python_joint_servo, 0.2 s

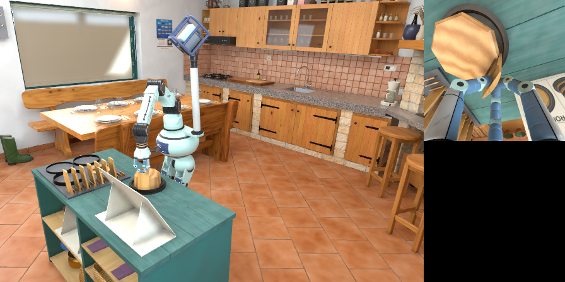R joints -36 50 73 -5 54 -2, 490 355 146, -1 -3 -100, 75 66 -3, 5, tips 0 -14 145, 6 7 143, -6 7 143. Torso joints 311. Base. Camera 1349 1705 897, -69 -65 -34, -69 72 3
arm.servo_j([-0.626, 0.874, 1.282, -0.086, 0.948, -0.039])
arm.gripper.move(0.005)
arm.move_thumb(0.000, -0.014, 0.145)
arm.move_index(0.006, 0.007, 0.143)
arm.move_middle(-0.006, 0.007, 0.143)
torso.move(0.311)
base.move(0.000, 0.000, 0.000)

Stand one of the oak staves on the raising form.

arm.servo_j([-0.627, 0.875, 1.283, -0.086, 0.945, -0.039])
arm.gripper.move(0.000)
arm.move_thumb(0.000, -0.011, 0.144)
arm.move_index(0.002, 0.004, 0.141)
arm.move_middle(-0.003, 0.004, 0.141)
